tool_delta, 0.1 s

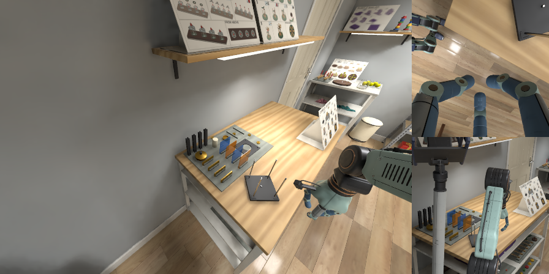R 371 499 205, 1 100 0, 77 -1 64, 20, tips 0 -18 147, 16 9 146, -16 9 146. Base. Head 49 39. Camera 716, 0 64 77, 100 0 0

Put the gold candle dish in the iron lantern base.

R501501500500500500499t500500500i501501500m500500500 B500532499 E499500
